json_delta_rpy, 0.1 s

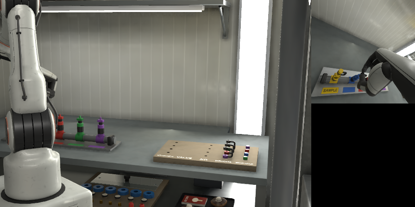R 356 489 146, -1 0 -100, 100 9 -1, 1, tips 25 50 155, 26 80 157, 9 64 89, -14 61 80, -31 60 72. Base. Camera -445 -993 472, 69 70 -19, 71 -70 1

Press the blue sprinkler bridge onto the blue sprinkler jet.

{"arm": {"position": {"x": 0.4, "y": 0.2, "z": -1.3}, "rotation": {"roll": 0.1, "pitch": -0.2, "yaw": -0.3}}}
